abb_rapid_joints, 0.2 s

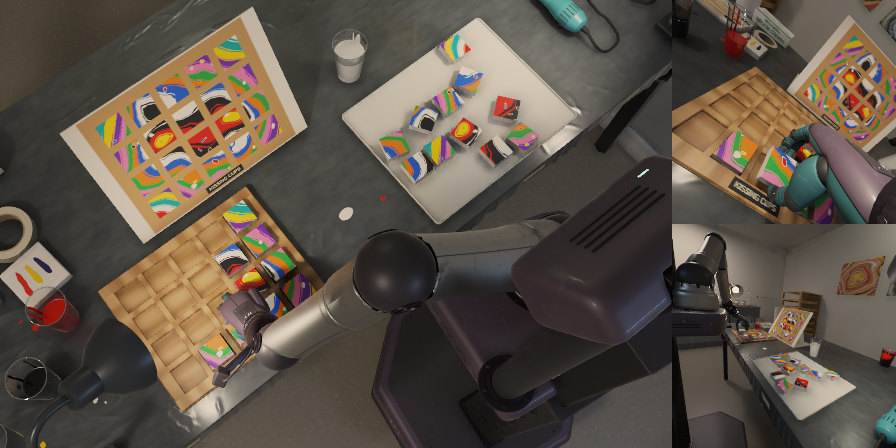R joints -78 53 -3 99 109 -33 -50, 279 468 58, 0 0 -100, 99 17 0, 45, tips 15 16 124, 24 76 126, 7 76 125, -10 43 56, -22 42 51. Torso joints 708. Base. Camera -64 463 1448, 29 -17 -94, -51 -86 0
MoveAbsJ [-78.3,52.9,-3.4,98.8,109.3,-33.0,-50.2], vmax, fine, tool0;
g_MoveTo 45.1;
Set_thumb [15.2,15.8,124.4];
Set_index [23.6,76.0,125.5];
Set_middle [6.8,75.9,125.3];
Set_ring [-10.0,43.1,55.8];
Set_little [-21.8,41.5,50.6];
Set_torso [708.0];
Set_base [0.0,0.0,0.0];

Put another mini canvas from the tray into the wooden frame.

MoveAbsJ [-78.2,54.7,-2.7,96.9,110.7,-34.2,-49.7], vmax, fine, tool0;
g_MoveTo 30.3;
Set_thumb [15.8,30.8,122.5];
Set_index [22.8,68.5,124.5];
Set_middle [6.5,67.3,123.4];
Set_ring [-10.3,42.6,56.1];
Set_little [-21.4,41.5,50.6];
